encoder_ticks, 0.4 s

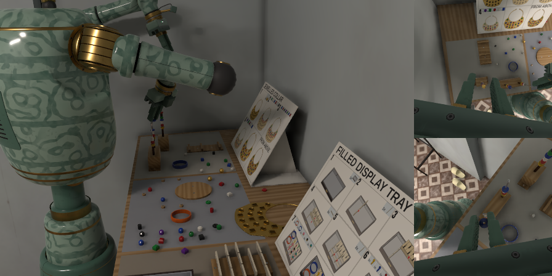R joints 71 35 -85 116 -120 74 -41, 349 -12 202, -8 49 -87, 99 16 0, 16. L joints 99 33 -79 81 -113 99 -41, 557 124 408, 19 -34 -92, -86 -50 0, 26. Torso joints 455. Base. Camera -505 -1140 591, 67 67 -32, 70 -71 -4
2859,2441,1076,3373,686,2885,1581,16,3180,2418,1147,2967,764,3179,1585,26,455,0,0,2048

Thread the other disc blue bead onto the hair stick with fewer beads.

2854,2408,1070,3358,668,2883,1602,13,3180,2418,1146,2967,764,3179,1585,26,455,0,0,2048
